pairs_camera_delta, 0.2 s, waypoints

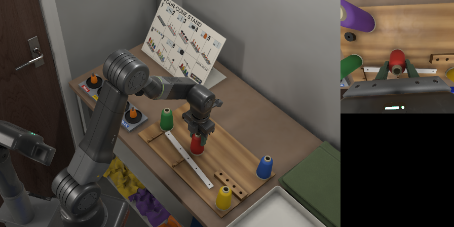R 105 94 1742, -1 65 76, 68 56 -47, 45. Base. Camera 1469, 1 -65 -76

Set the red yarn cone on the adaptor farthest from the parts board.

position x=-1 y=-14 z=-16 grip=-6 | base forward=+0 left=+0 turn_left=+0.0
